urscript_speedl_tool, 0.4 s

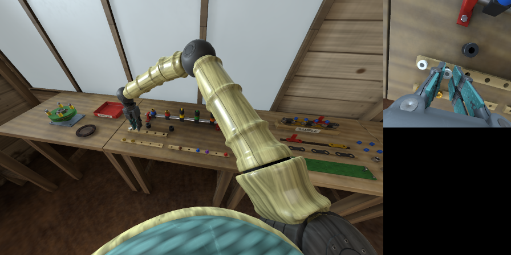R -362 602 657, 0 100 0, 98 0 -19, 19. Head -22 43. Camera 666, 0 69 73, 100 0 0

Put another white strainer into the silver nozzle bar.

speedl(in_tool([0.068, 0.066, -0.166, 0.00, 0.00, 0.00]), a=5)
rq_move(222)
set_head([0.00, 0.00])
